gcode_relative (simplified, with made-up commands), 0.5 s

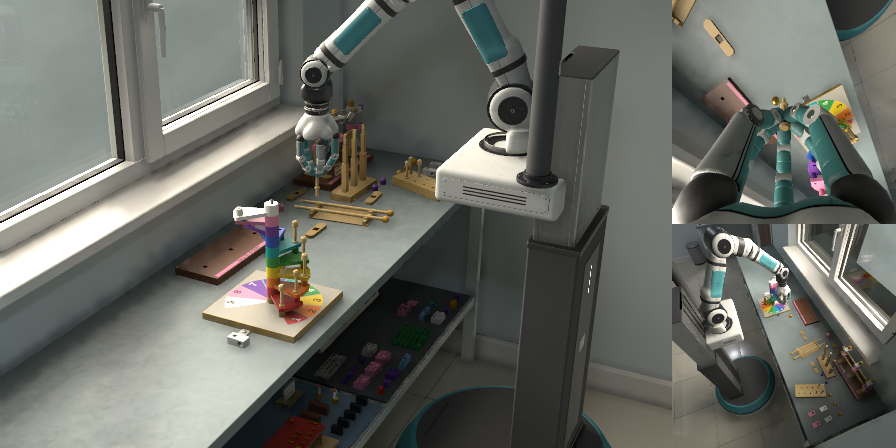R 508 132 993, 0 0 -100, -5 100 0, 9, tips 0 -11 146, 12 -4 147, 8 11 147, -8 11 146, -11 -3 147. Base. Camera -553 2126 1865, 41 -81 -41, -89 -45 0

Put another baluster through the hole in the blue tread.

G91 G1 X4.5 Y114.1 Z12.7 A0.0 B0.1 C8.3 S0.0
